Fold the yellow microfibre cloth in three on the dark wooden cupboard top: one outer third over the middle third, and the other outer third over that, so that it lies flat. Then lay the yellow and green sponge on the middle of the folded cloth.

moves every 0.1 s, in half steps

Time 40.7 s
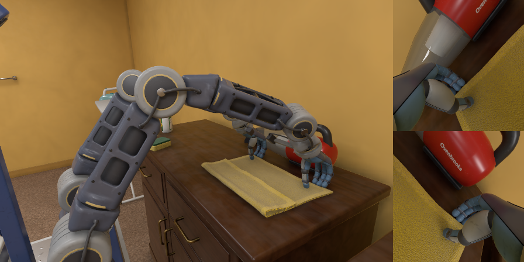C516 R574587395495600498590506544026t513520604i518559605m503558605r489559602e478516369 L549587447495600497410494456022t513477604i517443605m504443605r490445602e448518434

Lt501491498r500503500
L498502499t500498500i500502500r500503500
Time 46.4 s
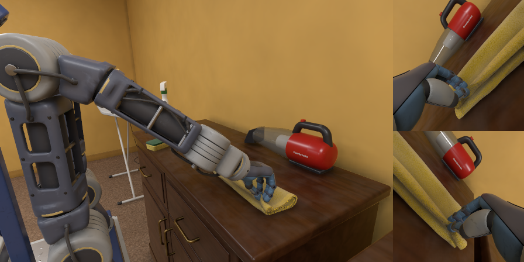C516 R533581375522597511587475542000t511532604i518541605m503541606r489538602e432501346 L508581427522597510413525458000t516463602i518451605m507454604r490458602e404501407

R495496497t506531483i498485491m501494495r499507502 L496496499t500481491i499512496m497501499r499489503
R495496497t503504497i500506499m501511499r498519502 L494496500t497517505i500483503m498481504r499468504
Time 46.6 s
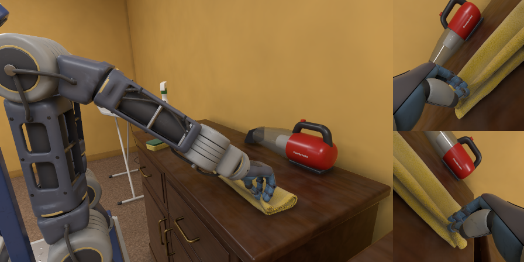C516 R532581375522597511587475542000t511532604i518541605m502542606r489539602e431501346 L508581427522597510413525458000t516463602i518451606m507454605r489457603e404501407

R495496497t502482501i500522502m500521501r500522501 L493496498t497543502i500466500m499461502r499457501
R495496497t502477501i500524500m501522500r501520500 L495496497t497549500i499459497m498458499r500466498
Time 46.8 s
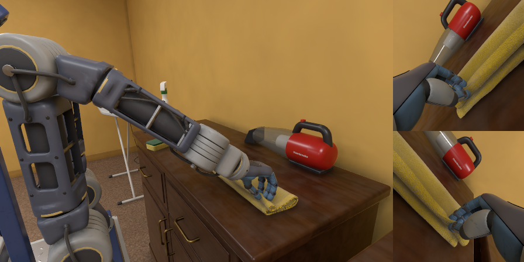C516 R532581375522597511587475542004t511532603i518548605m503550605r488553604e431501346 L508581427522597510413525458024t514475606i519438608m505438608r488432607e404501406

R491492497t502476501i499523499m501518500r502509499 L493492496i499472495m498472497r502482497
R483478492499500502500t501490500i499510499m501508499r501507499 L482478495501500502500t500516497i499488497r501490497
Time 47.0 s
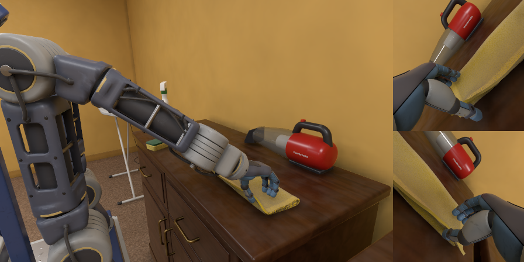C516 R531580374522597511587475542037t512515605i518564606m503564606r489562603e430501345 L507580427522597510413525458081t513506605i518413605m504413606r489415604e403501406

R478462488497500505500i500502500m501502500 L472462496499502504500
R480452487498500507500t500502500m500499500 L467452501496508507500
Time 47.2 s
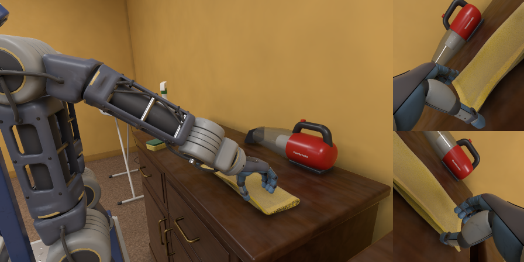C516 R529577373520597510588477542043t513511605i517568605m504567605r490565603e426501345 L504577427521597510412523458081t513511603i517412604m503410605r489411603e398501404

R486448488496500507500 L469448509495512510500
R490446488494500508500 L473446514497514509500
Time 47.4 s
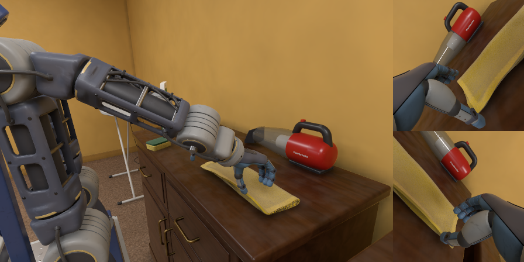C516 R528571372518598509588480543041t513513605i518566606m503566605r490566602e422501346 L501571428518598507410519462081t513510603i517411604m503410605r489410602e393501405

R496446487495500510500 L468450526497520509500
R502448485497500509500 L460454541497526511500
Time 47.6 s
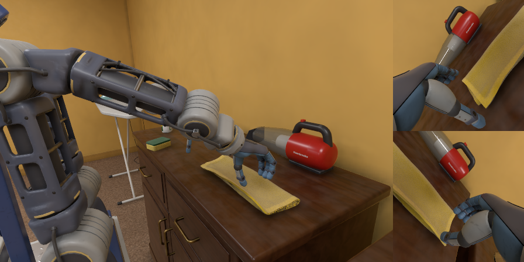C516 R527566371514599507589484543040t513513605i518566606m503566605r490566602e421501347 L498566430515599505407516467081t513510603i517411604m503410605r489410602e389501408

R506452486497500509500 L456462555497530511500
R508458485496498507500 L452470564498532509500
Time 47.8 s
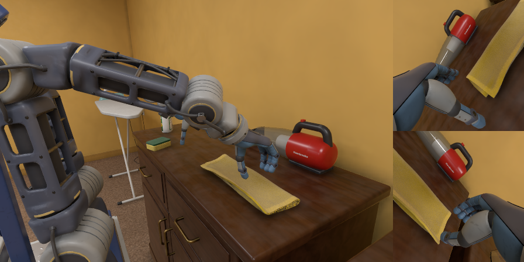C516 R528561369511599505589488543040t513513605i518566606m503566605r490566602e421501348 L493562435511599502403512478081t513511603i517411604m503410605r489410602e385502413

R508464485497498505500 L448480570500534506500
R509470483499500504500 L444486571502536506500e467514558
